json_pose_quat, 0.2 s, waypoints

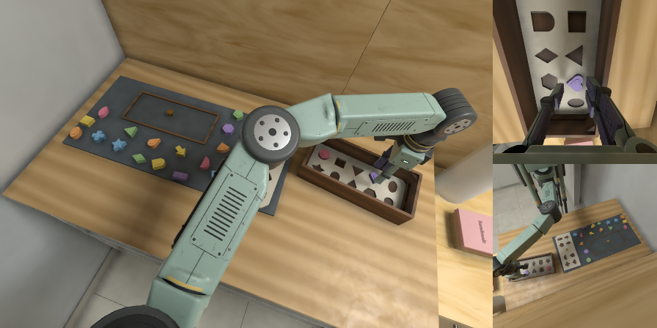R 764 -357 61, 1 -1 -100, 99 -16 1, 38. Base. Camera 321 -78 660, 48 12 -87, 33 -94 5
{"arm": {"position": [0.764, -0.357, 0.061], "rotation": [0.005, 0.761, 0.649, 0.000], "gripper": 0.038}, "base": [0.000, 0.000, 0.000]}

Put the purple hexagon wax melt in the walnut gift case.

{"arm": {"position": [0.764, -0.344, 0.096], "rotation": [0.001, 0.766, 0.643, 0.001]}}
